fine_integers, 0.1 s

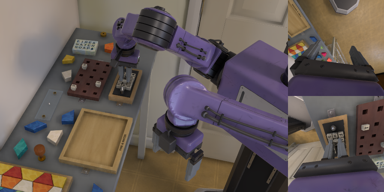R 167 -531 66, 0 0 -100, 57 -82 0, 15. L 419 -68 279, 0 0 -100, 0 100 0, 94. Camera 821 213 973, -50 -49 -71, -73 68 5
16732,-53135,6638,-29930,-9427,0,1546,41879,-6801,27939,-25,31414,-1,9400

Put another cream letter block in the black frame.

16747,-53156,6038,-29966,-9436,5,47,41868,-6765,27943,-45,31413,-8,9400
